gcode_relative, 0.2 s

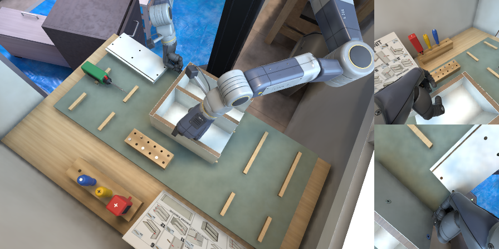R 357 -49 72, 3 87 -50, 14 -50 -86, 0, tips 21 44 80, 17 46 124, 6 43 74, -10 40 67, -22 39 60. L 597 90 202, -25 -27 -93, -96 17 21, 13, tips 17 -26 106, 17 -65 108, 6 -44 74, -10 -40 66, -21 -39 60. Base. Camera 830 187 840, -34 -12 -93, -51 86 7

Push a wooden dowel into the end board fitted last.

T2 G91 G1 X22.8 Y-29.4 Z-7.4 A3.1 B-4.4 C-6.6 S9.5
T2 M100 (thumb) -0.2 -2.4 -1.4
T2 M100 (index) 0.9 3.7 -1.9
T2 M100 (middle) 0.0 0.1 -1.1
T2 M100 (little) -0.2 0.0 -1.1
